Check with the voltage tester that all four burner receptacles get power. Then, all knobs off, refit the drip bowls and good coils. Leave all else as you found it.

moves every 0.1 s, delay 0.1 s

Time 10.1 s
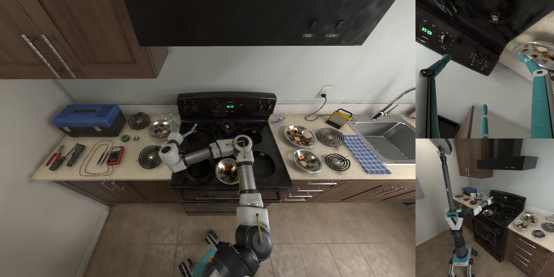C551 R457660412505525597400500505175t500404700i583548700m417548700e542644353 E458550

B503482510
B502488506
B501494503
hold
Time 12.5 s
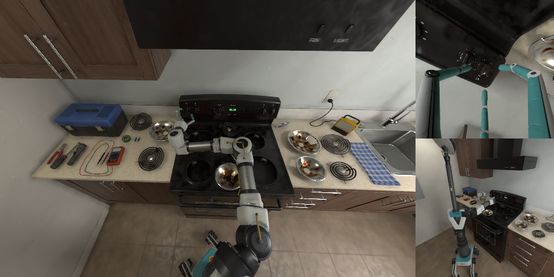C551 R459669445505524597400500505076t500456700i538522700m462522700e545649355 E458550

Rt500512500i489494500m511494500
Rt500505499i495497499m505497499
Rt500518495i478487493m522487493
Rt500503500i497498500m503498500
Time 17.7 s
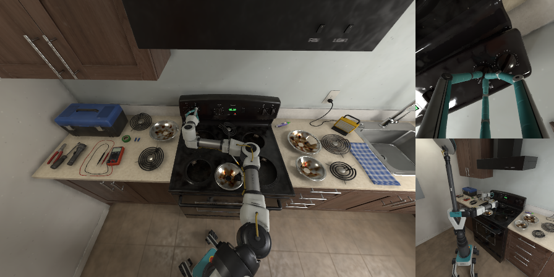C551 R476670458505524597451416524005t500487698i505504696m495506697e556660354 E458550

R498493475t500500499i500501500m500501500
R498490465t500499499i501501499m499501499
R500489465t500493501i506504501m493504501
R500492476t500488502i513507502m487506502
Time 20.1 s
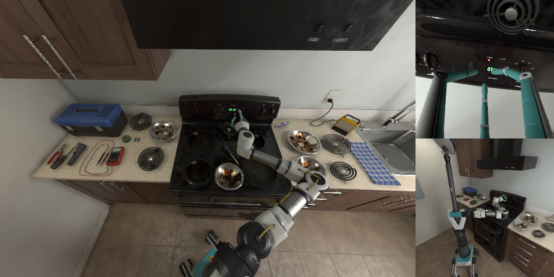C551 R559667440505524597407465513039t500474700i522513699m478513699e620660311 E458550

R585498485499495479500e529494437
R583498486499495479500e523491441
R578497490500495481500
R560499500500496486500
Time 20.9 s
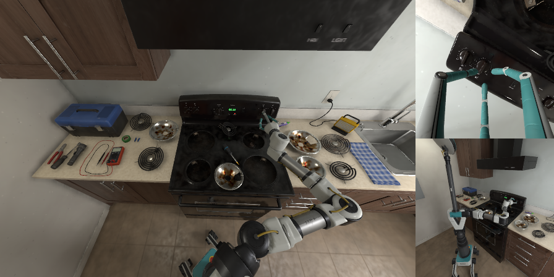C551 R601668439505524597400500505039t500474700i522513699m478513699e632656283 E458550

hold
R500498499
hold
hold
hold
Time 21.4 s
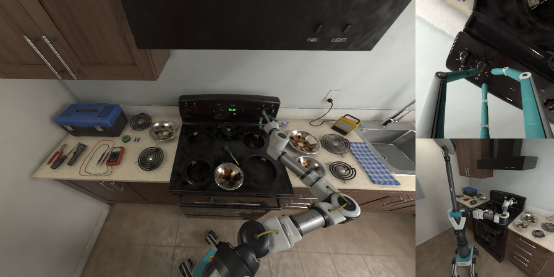C551 R601668440505524597400500505039t500474700i522513699m478513699e632656285 E458550

R500500507
R501502515
R501505525
R502506528500499500500t500503500i498499500m502499500
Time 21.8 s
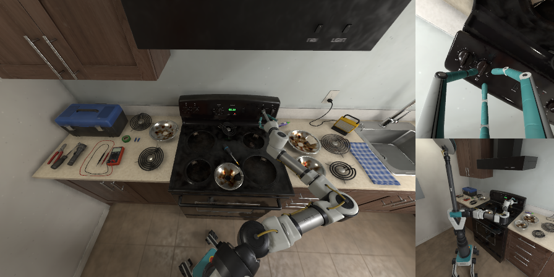C551 R601669443505524597400500505039t500474700i522513699m478513699e631656287 E458550

R502505527t500509500i493496500m507496500
R502504522t500503500i499499500m501499500
R500501513t500505498i493496498m507496498
R500499505t500503500i498499500m502499500
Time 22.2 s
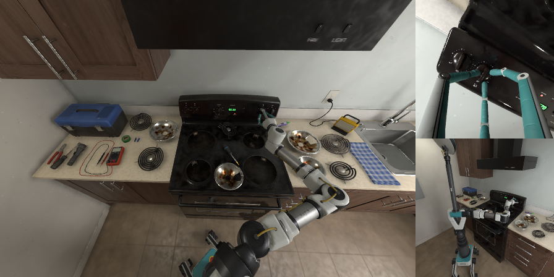C551 R602671452504524597400500504029t500480699i519511699m482510699e629657294 E458550

Ri497498501m503499501
R500497498500501503500t500503501i498499501m502499501
R500497498501505520500t500501500i499499500m501499500
R500497499502510539500t500507498i492495497m508495497e498524504
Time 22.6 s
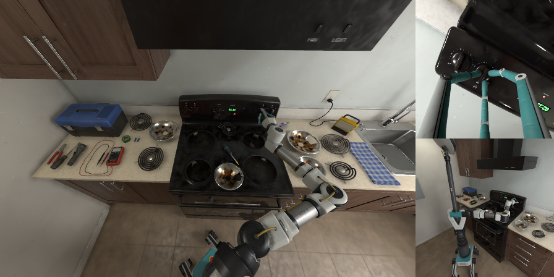C551 R602671453504524597400498505020t500485700i514508699m486508699e628657296 E458550

R501496499502514554500t500512496i486492495m514492495
R501496499502515559500t500514495i484491494m516490493
R501497499502515560500t500512496i491494496m511489495
R500497498502514555500t500509497i495495498m500493499
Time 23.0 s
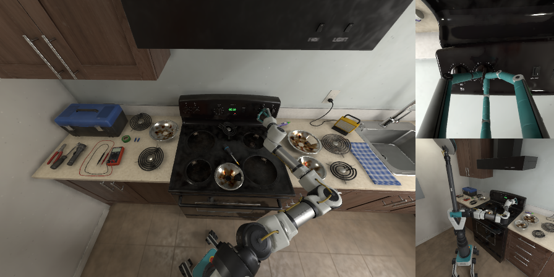C551 R603670453504524597421441518006t500487698i506504697m496507696e628665296 E458550

R500497498502509539500t500507498i498497499m496495501
R499497496t500504499i500498500m497497501
R499495488t500502500i500499500m501500500e501508493
R500493479500500498500t500500499i501500500m502501499
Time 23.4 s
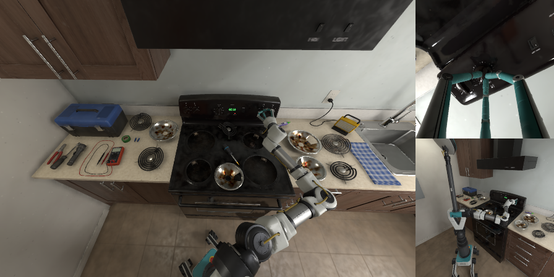C551 R603670453504524597455414523008t500486699i506505697m494507698e627671297 E458550

R506493478499497486500t500500499i501500500m501501499
R514495484499494473500t500496500i505503500m496502500
R521499493498490459500t500490501i511506501m488504501
R526500496498488451500t500489501i513507502m485505502
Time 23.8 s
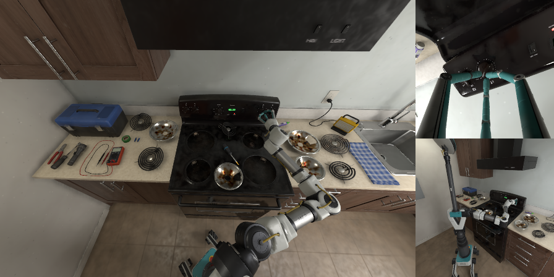C551 R604670448505524597444420522010t500485698i508505697m494508697e629671292 E458550

R528500496498487447500i510505502m489504502
R528499497498487448500m494502501
R522500500499488455500i503501501
R518501504499491465500t500502500i498499500m501498500
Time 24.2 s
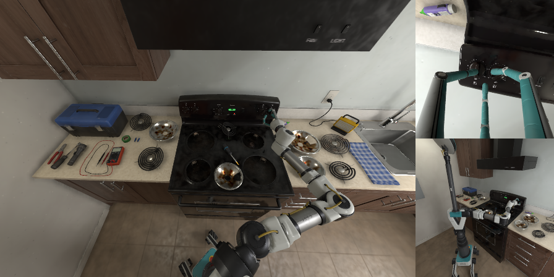C551 R614670447505524597404474511038t500475699i522512699m479513699e631660288 E458550

R512502511499494478500t500508500i493496500m507495500
R506503517t500501500i498499500m501499500e493500520
R501502515t500505499i493496498m506496498
Rt500502500i498499500m501499500
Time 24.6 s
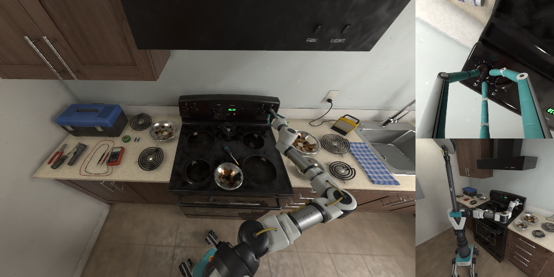C551 R618671451504525597400500504028t500480699i517510699m482510699e630654290 E458550

Rt500503501i497498501m502499501
R500497497501501503500t500503501i498499501m502499501
R500497498501505520500t500504500m503498500
R500497499502510539500t500505498i494497498m505497498
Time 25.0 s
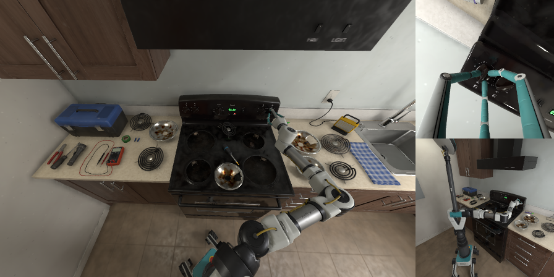C551 R619671453504524597400498505020t500484700i513507700m486508699e630655291 E458550

R500496499502514554500t500509497i488493496m511494496
R501496499502515559500t500511496i485492494m514491495
R501497499502515560500t500512496i488493495m513489495
R501497498502514556500t500510497i492494497m503493498e495532507
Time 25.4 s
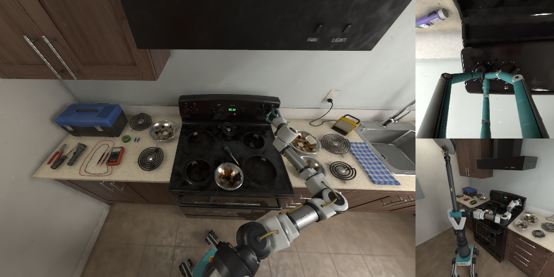C551 R619671453504524597421441518006t500487698i505504697m495507697e630663292 E458550

R500497498502510539500t500507498i497496498m498496500
R500497496t500504499i499497499m497497501
R499495486t500502500i500499500m500499500
R499492474t500500499i501500500m502500499
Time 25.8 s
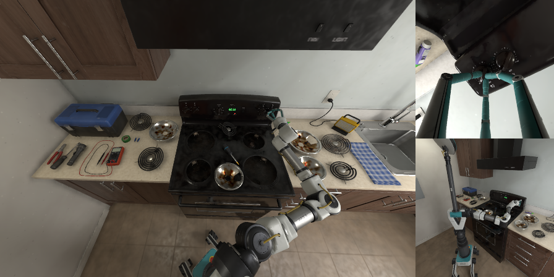C551 R619670452504524597455414524007t500486699i505504697m494507697e629671292 E458550

R499489465t500499499m501501499
R499489465t500494501i507504501m495503501
R499492476t500489502i513507502m487505502
R499496487t500489501i514508502m486505502
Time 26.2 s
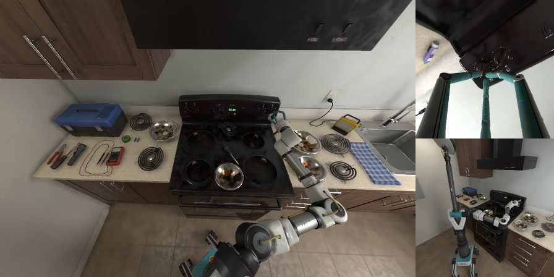C551 R619667442505524597456414523016t500482699i510506698m491509698e631672285 E458550

Rt500494500m490503501
Ri505502500m495501501
Ri502501500
R500498497m498501500
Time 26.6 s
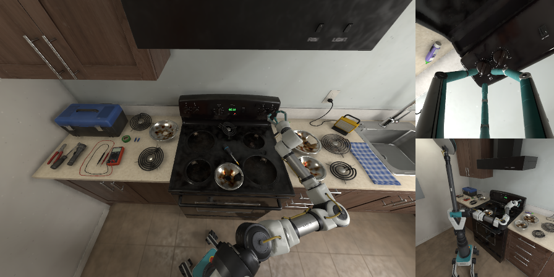C551 R619667440505524597455414523039t500474699i522513699m478513699e632672282 E458550

R499497490
R499495479
R499491463
R498489451e507504459
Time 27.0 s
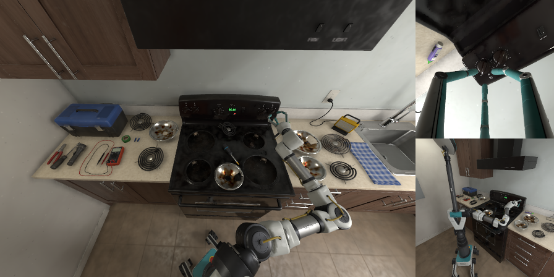C551 R619667438505524597455414524040t500474699i522513699m477513699e632672280 E458550

R497487441e506501452
R497487437e505500445
R497486437e502498446
R497488441e500496447
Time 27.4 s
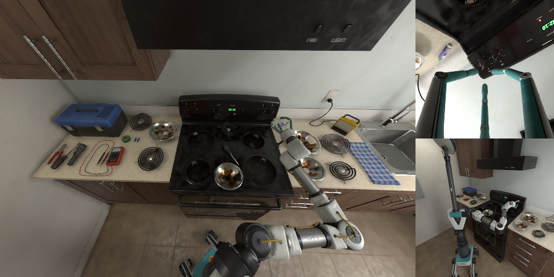C551 R618663418505524597456414523040t500474699i522513699m477514699e634673264 E458550

R497489453e498495458
R498493466
R499496481
R499498491
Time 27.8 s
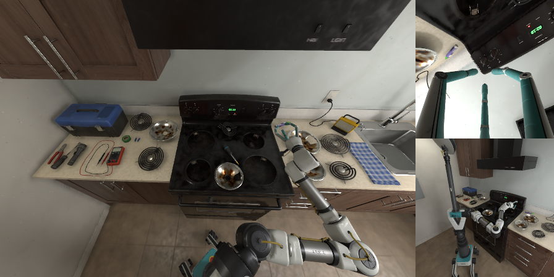C550 R617660402505524597456414524040t500474699i522513699m477514699e634672248 E458550

hold
hold
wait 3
R499499500
R498499501
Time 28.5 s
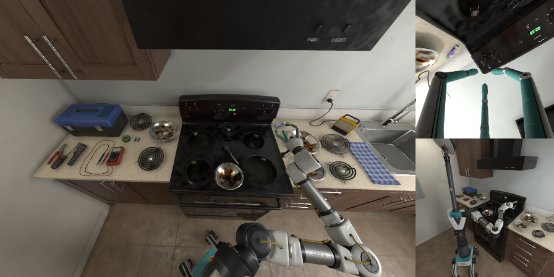C551 R617660401505524597456414523040t500474699i522513699m477514699e634671246 E458550

hold
hold
hold
hold
B498498503
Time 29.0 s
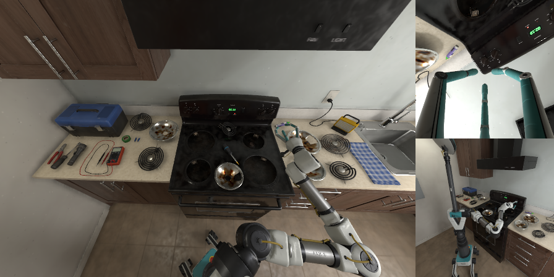C551 R617660401505524597456414523040t500474699i522513699m477514699e634671246 E458550

B493493510
B485484521
B477475532
B470466543
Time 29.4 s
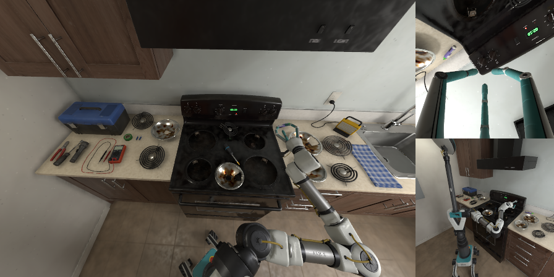C550 R618659402505524597455414523040t500474699i522513699m477514699e636671247 E458550

B464459552
B459454559
B456450564
B454448567
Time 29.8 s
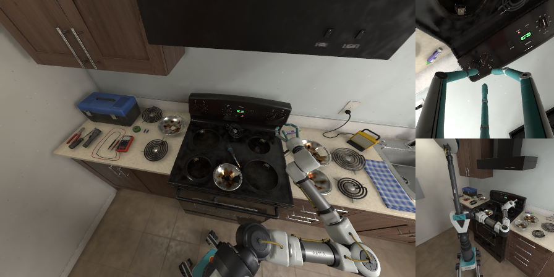C550 R619660403505524597456414524040t500474699i522513699m477514699e636671248 E458550

B454448568
B455449566
B458451562
B461456557
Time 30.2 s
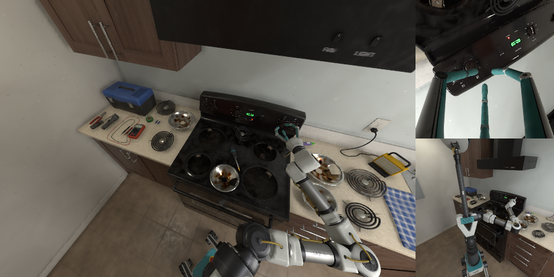C550 R618660402505524597456413524040t500474699i522513699m477514699e637671250 E458550

B466462549
B472470540
B480478529
B488487518
